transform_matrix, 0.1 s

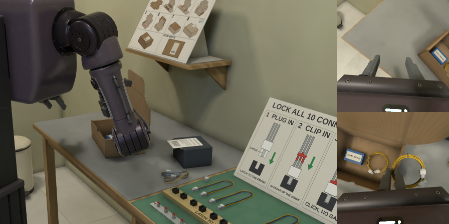R 442 -70 919, 38 -13 -91, -32 -95 0, 9. L 464 263 941, 63 1 -78, 9 -99 7, 60. Base. Camera -813 -889 1452, 85 43 -30, 46 -89 3
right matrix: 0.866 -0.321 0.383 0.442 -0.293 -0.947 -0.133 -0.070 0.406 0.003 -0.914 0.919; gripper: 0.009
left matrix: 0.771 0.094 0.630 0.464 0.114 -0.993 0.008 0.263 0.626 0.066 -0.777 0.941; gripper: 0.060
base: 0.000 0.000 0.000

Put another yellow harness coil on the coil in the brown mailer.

right matrix: 0.866 -0.318 0.386 0.476 -0.292 -0.948 -0.126 -0.029 0.406 -0.004 -0.914 0.918; gripper: 0.000
left matrix: 0.771 0.093 0.630 0.464 0.114 -0.993 0.008 0.263 0.627 0.066 -0.776 0.941
